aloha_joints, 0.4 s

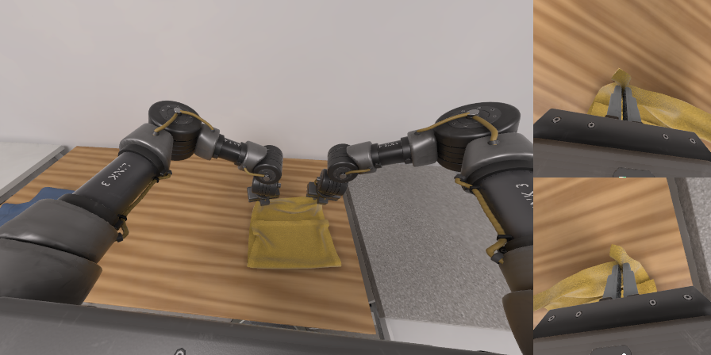R joints 94 18 -125 101 -53 -25 -5, 574 -162 231, 39 -1 -92, -7 -100 -2, 6. L joints 90 1 -117 93 -70 -23 19, 549 63 230, 38 11 -92, 28 -96 0, 5. Torso joints 807. Base. Head 5 48. Camera 129 7 829, 67 6 -74, 9 -100 0
[1.566, 0.018, -2.043, 1.616, -1.225, -0.408, 0.330, 0.04, 1.648, 0.307, -2.183, 1.762, -0.926, -0.434, -0.087, 0.05, 0.807, 0.000, 0.000, 0.000, 0.088, 0.838]

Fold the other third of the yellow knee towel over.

[1.580, 0.009, -2.084, 1.757, -1.239, -0.561, 0.366, 0.06, 1.623, 0.375, -2.167, 1.895, -0.897, -0.631, -0.197, 0.07, 0.806, 0.000, 0.000, 0.000, 0.091, 0.837]
